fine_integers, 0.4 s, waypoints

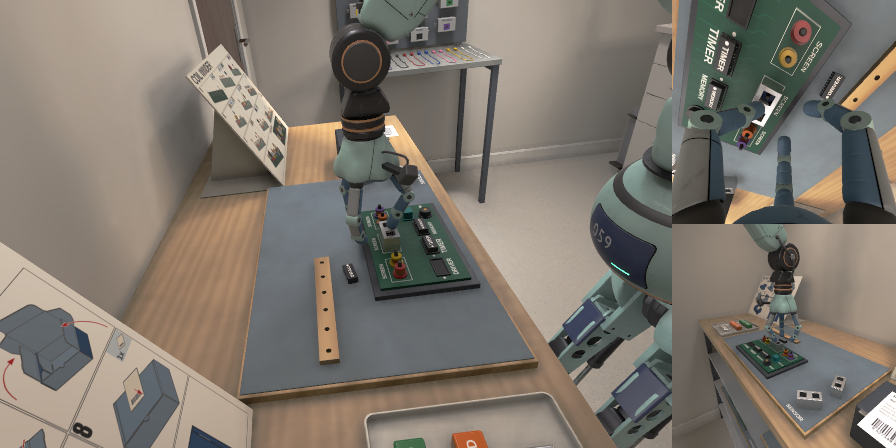R 482 -7 67, -1 0 -100, 100 0 -1, 51, tips 0 -33 145, 29 17 147, -28 17 146. Base. Camera 546 551 417, -1 -85 -52, -99 7 -9
48206,-681,6695,-22112,-22192,71,5064,0,-3320,14513,2911,1690,14667,-2848,1686,14633,0,0,0

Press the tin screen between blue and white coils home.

48206,-681,5695,-22077,-22348,51,5111,0,-3385,14660,2925,1738,14659,-2907,1746,14629,13,7,0
